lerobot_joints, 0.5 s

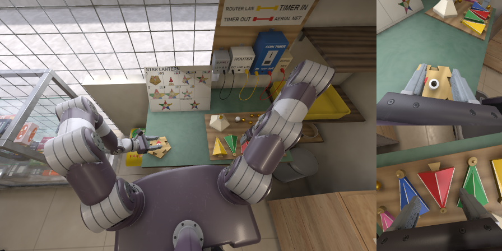R joints 45 62 -11 128 -127 0 88, 295 -418 75, 1 0 -100, 10 100 0, 80. L joints 20 49 44 94 -90 -55 172, 373 106 83, 22 -79 -57, -96 -27 1, 50. Torso joints 781. Base. Camera 9 -12 861, 50 -8 -86, -16 -99 0
{"right_j1.pos": 44.7, "right_j2.pos": 62.4, "right_j3.pos": -10.7, "right_j4.pos": 127.6, "right_j5.pos": -127.4, "right_j6.pos": -0.4, "right_j7.pos": 88.2, "right_grip.pos": 85, "left_j1.pos": 19.6, "left_j2.pos": 49.4, "left_j3.pos": 43.8, "left_j4.pos": 93.6, "left_j5.pos": -89.6, "left_j6.pos": -54.9, "left_j7.pos": 172.2, "left_grip.pos": 54, "t1.pos": 781.2, "forward.pos": 0.0, "left.pos": 0.0, "turn_left.pos": 0.0}

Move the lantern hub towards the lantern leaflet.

{"right_j1.pos": 44.7, "right_j2.pos": 62.5, "right_j3.pos": -11.1, "right_j4.pos": 127.8, "right_j5.pos": -127.7, "right_j6.pos": -0.5, "right_j7.pos": 88.5, "right_grip.pos": 85, "left_j1.pos": 19.9, "left_j2.pos": 58.0, "left_j3.pos": 43.3, "left_j4.pos": 86.5, "left_j5.pos": -88.6, "left_j6.pos": -55.3, "left_j7.pos": 170.6, "left_grip.pos": 41, "t1.pos": 781.2, "forward.pos": 0.0, "left.pos": 0.1, "turn_left.pos": 0.0}
